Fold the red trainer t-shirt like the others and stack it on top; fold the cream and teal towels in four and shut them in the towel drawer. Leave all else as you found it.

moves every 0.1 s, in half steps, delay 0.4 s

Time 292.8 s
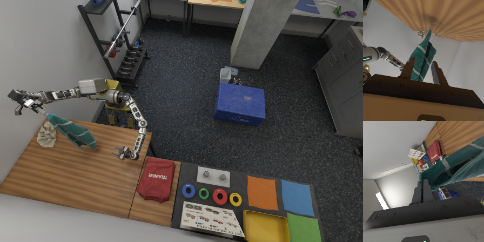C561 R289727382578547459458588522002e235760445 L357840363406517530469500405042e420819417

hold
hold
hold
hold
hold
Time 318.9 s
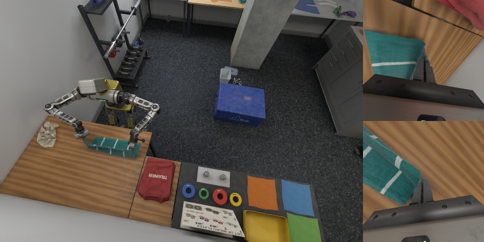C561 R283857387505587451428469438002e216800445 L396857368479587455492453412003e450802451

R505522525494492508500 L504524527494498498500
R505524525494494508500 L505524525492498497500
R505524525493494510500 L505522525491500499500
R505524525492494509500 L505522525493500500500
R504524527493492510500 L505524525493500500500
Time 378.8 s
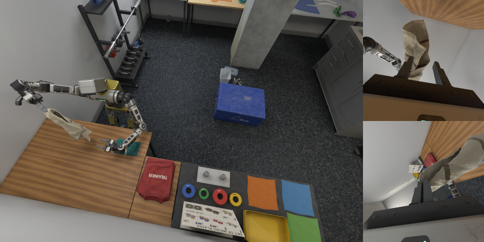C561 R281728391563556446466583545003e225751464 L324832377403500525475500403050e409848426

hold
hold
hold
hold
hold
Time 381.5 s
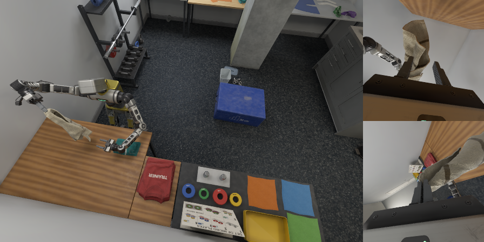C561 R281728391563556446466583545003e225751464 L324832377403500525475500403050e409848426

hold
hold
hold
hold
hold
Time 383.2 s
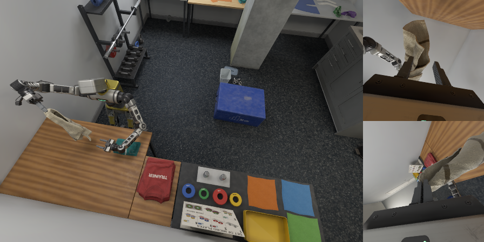C561 R281728391563556446466583545003e225751464 L324832377403500525475500403050e409848426

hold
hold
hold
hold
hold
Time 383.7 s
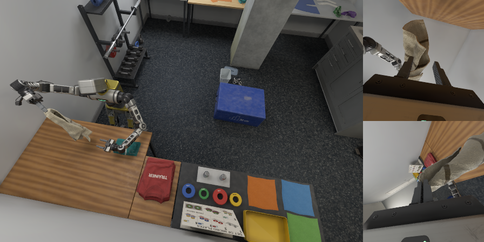C561 R281728391563556446466583545003e225751464 L324832377403500525475500403050e409848426

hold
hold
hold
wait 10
L492502497500510500500
L483502493498520499500
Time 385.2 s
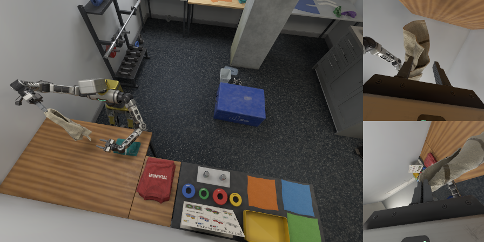C561 R281728391563556446466583545003e225751464 L324832377403500525475500403050e409848426

L478500493498524499500
L478500493499524497503
L480502494499522497500
L480502494499522497500
L480502494498524499500
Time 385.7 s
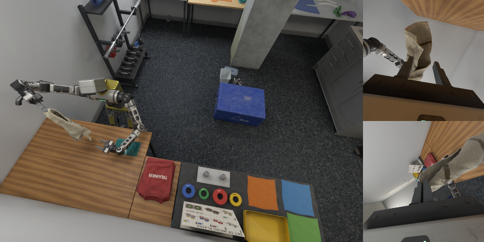C561 R281728391563556446466583545003e225751464 L321833376407501537463500407050e402845420

L478500493498524499500
L480500491499522497500
L480502494499520497500
L473502511498514499500
L465502527
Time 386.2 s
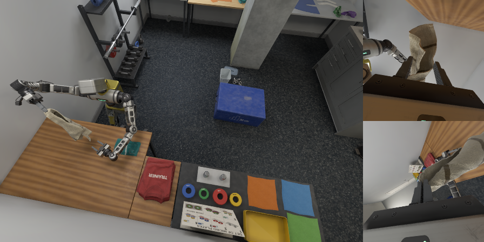C561 R281728391563556446466583545003e225751464 L315833374417502556444500417053e386835410

R502498501 L462502532
L462502532
L463502530
L465502530500498500497
L465502530
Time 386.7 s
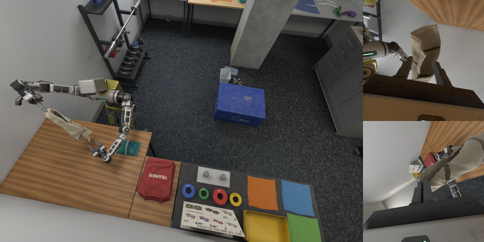C561 R281728391563555446466583545003e225751464 L308833377424504565435500424053e377830408

L468502526
L480500515
L494500506
hold
L500500500500500500480
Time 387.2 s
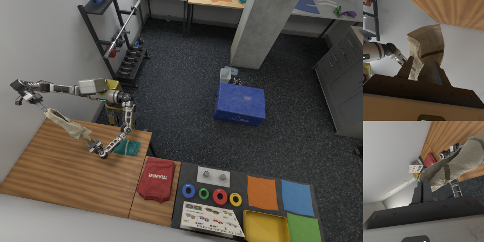C561 R281727391563556446466583545003e225751464 L298834385423504564436500423050e378837411

L500500500
hold
hold
L500500500500500500485
hold
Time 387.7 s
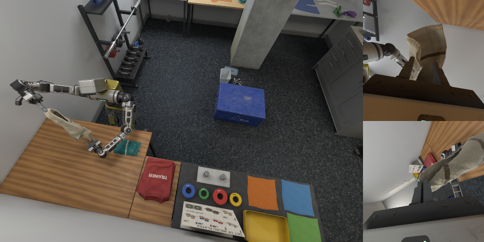C561 R281727391563556446466583545003e225751464 L297834387423504564436500423032e378838412

L500500500500500500485
hold
hold
hold
hold
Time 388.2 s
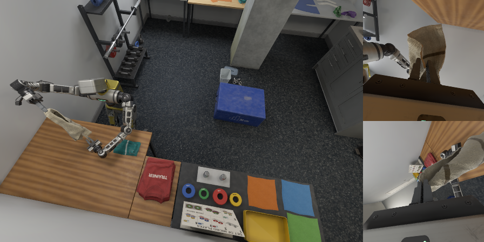C561 R281727391563555446466583545003e225751464 L297834387423504564436500423003e378838412

hold
hold
hold
hold
hold
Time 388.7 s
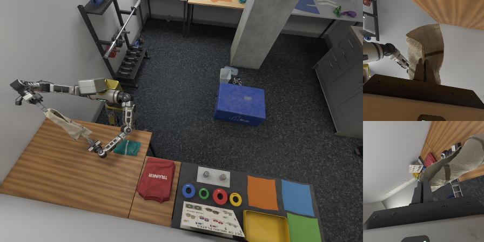C561 R281727391563555446466583545003e225751464 L297834387423504564436500423003e378838412

hold
hold
hold
hold
hold
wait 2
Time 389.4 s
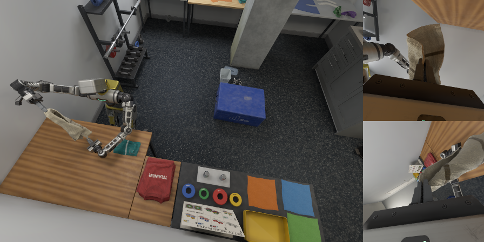C561 R281727391563555446466583545003e225751464 L297834387423504564436500423003e378838412

hold
R481502504503504499500 L508490498496494492500
R461502508506510499500 L517478500492488487500
R454502510507512497500 L521472502487486487500
R456502509508510498500 L519474503487486487500
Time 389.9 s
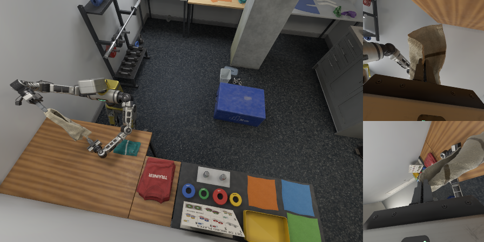C561 R281727391563555446466583545003e225751464 L297834387423504564436500423003e378838412

R454504508508510498500 L519474501488484485500
R454504508508510498500 L520474499490484486500
R454504510507510497500 L521470502489486488500
R454504510508512498500 L519468503487486487500
R452506511508514498500 L519464503488484485500
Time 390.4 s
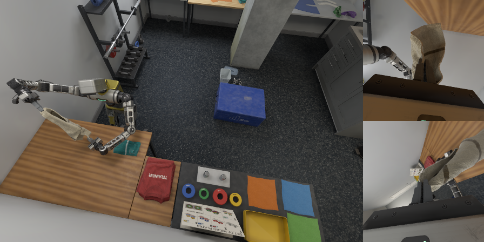C561 R271728393560558444471580552003e222752467 L301828387418518554445499417003e390837412

R453508512509514497500 L519462503488484485500
R452510514509514497500 L520458506488486485500
R449512514511514498500 L519456508488486485500
R449512514511514498500 L519456508487484487500
R451514515509512497500 L519458508487484487500
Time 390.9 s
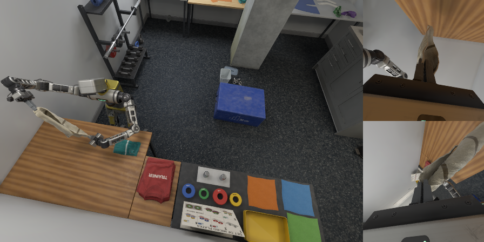C561 R259729396555560442478577560003e219753470 L306820388415533541456497410003e399833412

R456518516509512497500e485508522 L518460510488486485500
R457524517509514497500 L515464510488486485500
R461530519509514497500 L517470511487486487500
R462536520509512497500 L515474513489486488500
R467544521509512497500 L513478513490486486500
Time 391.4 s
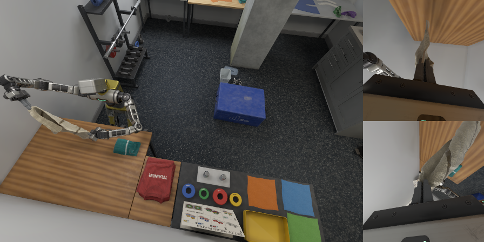C561 R245733400549564441489571569003e215756475 L312807390416550522469491405003e407820410

R470548523508512498500 L512482515490488486500
R470550523508512498500 L512486518489488488500
R472552524509512497500 L513486516489486488500
R473554523509512497500 L512486515489486488500
R473554523509510497500 L510486517489486488500
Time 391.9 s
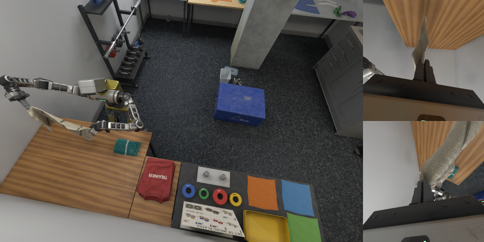C561 R234743405544568441500566576003e207764483 L316800393422562506480484403003e411811410

R474552524509510497500 L510490517490486486500
R478554526508512498500 L510490517490488486500
R480556525508512498500 L509492518489488488500
R483556525509512497500 L508494517491488489500
R486558524509512497500 L505496518492490490500
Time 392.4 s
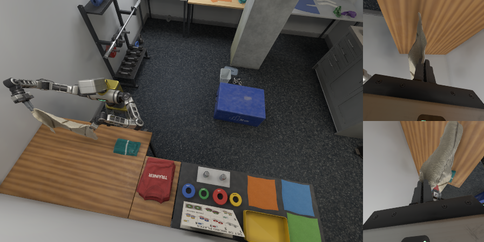C561 R228756411540571442509560579003e202772489 L319797397429570491489477403003e412804410

R489558524509512497500 L503498517492490490500
R490558525509512497500 L502500518491490489500
R490558525511512498500 L502500518491490489500
R489558527511512498500 L503500517491490489500
R490558525509512497500 L505500518492490490500
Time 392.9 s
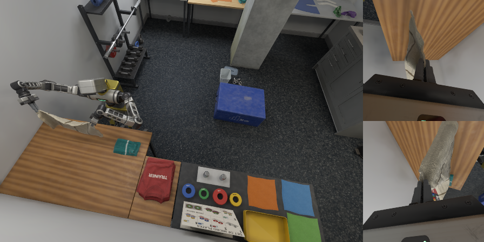C561 R222773418535575443520553582003e197787498 L321795403440577477497469405003e411795409

R490558525507512497500 L504500519491490492500
R492556523508512498500 L503498517491490492500
R494534516 L501498510494494494500
L501500503
R500500500
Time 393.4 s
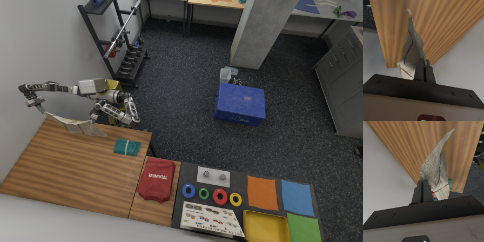C561 R220787424531579446530546584003e196796504 L322795407450580466501462408003e408790409

hold
hold
hold
hold
hold
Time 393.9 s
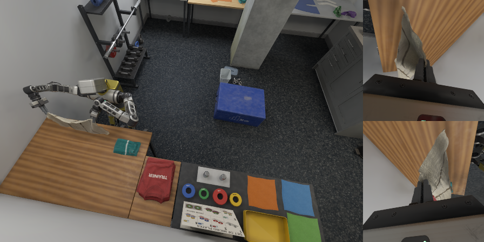C561 R219795428528580448534542584003e197801508 L322795409455580461504458409003e406786409

hold
hold
hold
hold
hold
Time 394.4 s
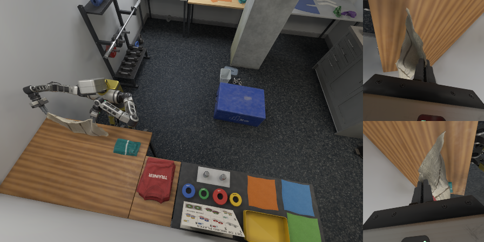C561 R219795428528580448534542584003e197801508 L322795409455580461504458409003e406786409

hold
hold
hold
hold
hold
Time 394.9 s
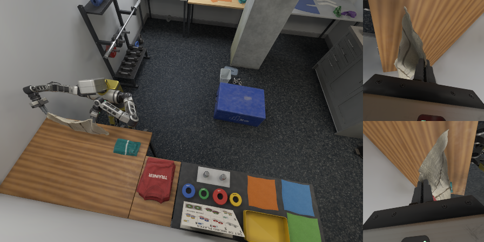C561 R219795428528580448534543584003e197801508 L322795409455580461504458409003e406786409

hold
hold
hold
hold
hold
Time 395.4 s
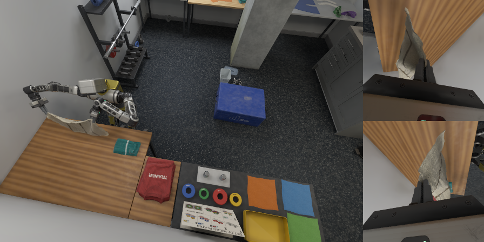C561 R219795428528580448534543584003e197801508 L322795409455580461504458409003e406786409

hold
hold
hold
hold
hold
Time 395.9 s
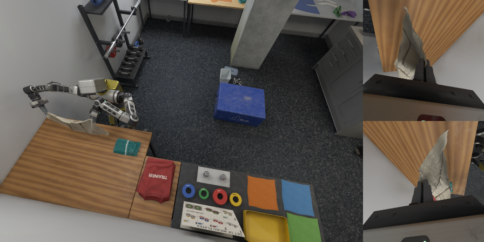C561 R219795428528580448534543584003e197801508 L322795409455580461504458409003e406786409

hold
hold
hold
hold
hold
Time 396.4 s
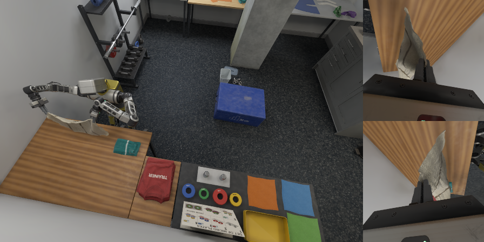C561 R219795428528580448534543584003e197801508 L322795409455580461504458409003e406786409

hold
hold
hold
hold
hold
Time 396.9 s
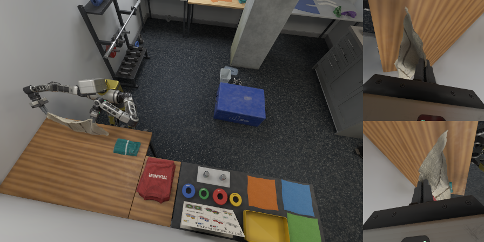C561 R219795428528580448534543584003e197801508 L322795409455580461504458409003e406786409

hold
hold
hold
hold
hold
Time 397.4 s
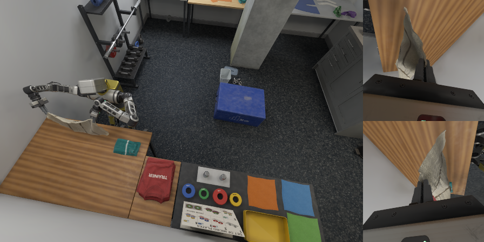C561 R219795428528580448534543584003e197801508 L322795409455580461504458409003e406786409

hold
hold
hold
R496514502502500504500 L503514502501498496500
R494528506504500508500 L509528504499500490500
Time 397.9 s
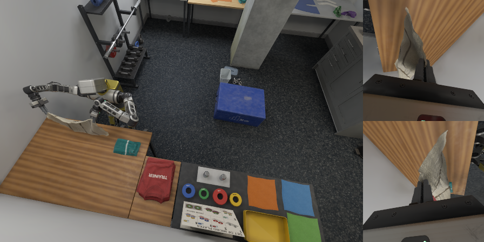C561 R219795428528580448534543584003e197801508 L322795409455580461504458409003e406786409

R492534504506500509500 L509534504501500488500
R492532504506498509500 L509534504501500488500
R492532504509498508500e500512500 L508532503503502488500e506498502
R495532504509498508500 L506530502505502489500e510488507
R496528499509498508500 L504528498504502491500e505494503
R495530497509498508500 L502530497504502491500e499506497
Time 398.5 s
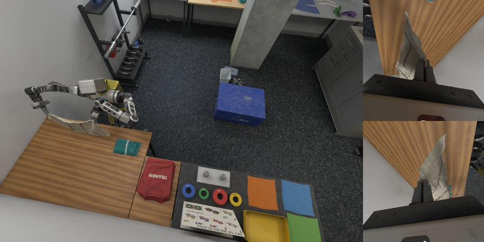C561 R217801428524583450532542585003e197803509 L324801410461583461501458409003e406787408

R496532492507498507500 L502532494506502492500
R495532489508498506500 L501532488506502492500
R496532485508498506500 L500532483506502492500
R496532481508498506500 L499532480506502492500
R495530475 L498530474502502494500
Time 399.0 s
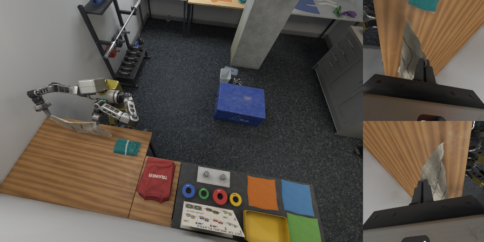C561 R216809428518588457527538589003e197804509 L325809410468588466495462407003e406788408

R495528472502500504500 L496528471501502496500
R494526469 L495526468499500497500
R493524467499500504500 L495526468498500496500
R493526467 L496526466
R493526467501500503500 L496524466499500497500
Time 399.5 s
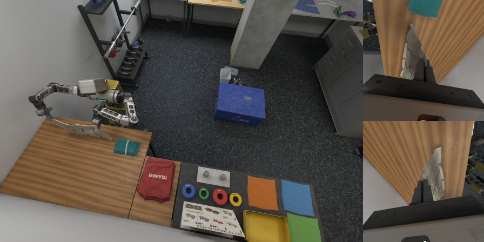C561 R215817424515591463524533591003e197802507 L325817405474592470492466406003e405791407

R493524467502500504500 L495524468501500496500
R493526467 L493526467
R493526467501500503500 L493528467
R494528469499500502500 L495528468
R494530469 L497528469498500499500
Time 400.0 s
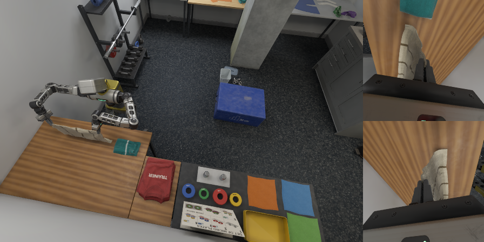C561 R213825414512592463523534591003e196797501 L323825395477592469491466406003e404796407

R494528469 L494528469
R495528468 L494530469
R495530468 L495530468
R494530469 L495530468
R494528469e505482472 L496530471
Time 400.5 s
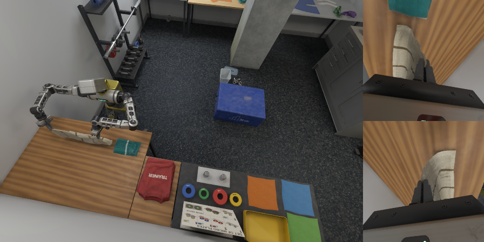C561 R211832406510592463522534591003e196794497 L322832387478592469490466406003e404800406

R496530471e505486472 L496528471
R496528471e505492472 L496530471
R496532471 L494532469
R495532472 L495532472
R495534472501500503500 L496532473499500497500
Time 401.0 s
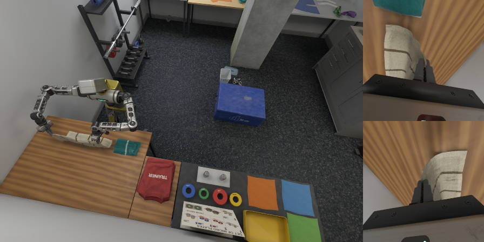C561 R210841397510592463522534591003e197791488 L320841378478592469490466406003e402805406

R495534472e505508467 L496534473
R496534473501500503500 L495534472
R495534475 L495534472499502497500
R496532473501500503500 L496534473
R495534472 L496534473
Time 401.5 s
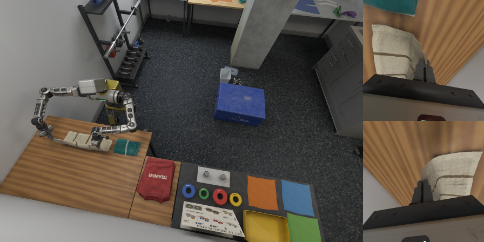C561 R208850389510593463522534592003e198791479 L319849370479593469490466406003e399809405

R496534473 L496534473498500499500
R497532476501500503500 L495530475
R497518486 L497518486
R498506496
L500500500
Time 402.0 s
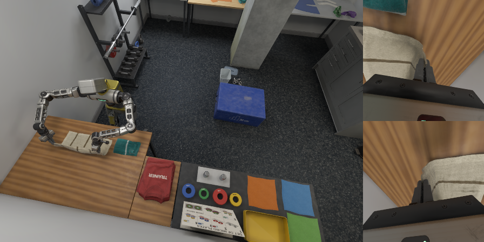C561 R207858382508593464521534592003e200792472 L318858363480593469489466406003e396812405

L500500500501500498500
hold
hold
hold
hold
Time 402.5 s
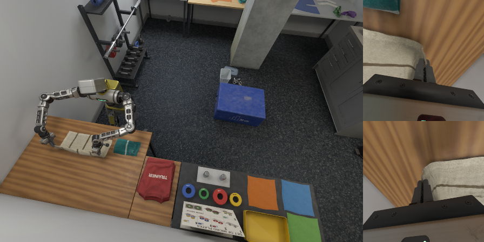C561 R206862379507593464521534592003e201793468 L317862360481593468489466407003e394813405

R503490509 L505490503498502499500
R504480519497498501500 L509480508496502499500
R505478525496498502500 L511476512494500498500
R505482525498500503500 L509480516495500497500
R507486526498500503500 L508486517497500498500
R505488528496500502500 L508488520496500499500
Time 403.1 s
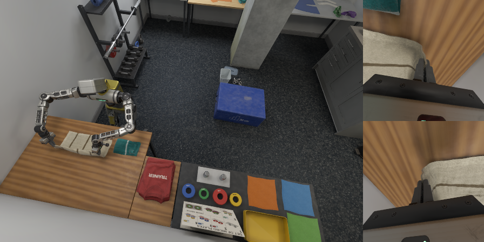C561 R207860381507593463521535591003e200793471 L318860360481593467489465407003e396812405

R506490531496500502500 L508490524496500499500
R506492531496500502500 L508492524494500498500
R506494531496500502500 L507496526
R506498531496500502500 L505498528496500499500
R508502532496500502500 L507502529494500498500
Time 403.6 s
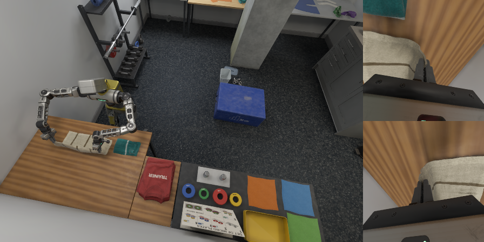C561 R208856387504591460520539590003e198793479 L320856365482591463488461409003e398811405

R508508534493500503500 L508508532492500497500
R507512536493500503500 L508512532491498499500
R506514538493500503500 L508514532493498500500
R507516536493500503500 L508516532493500500500
R508518534493502503500 L508518532493500500500
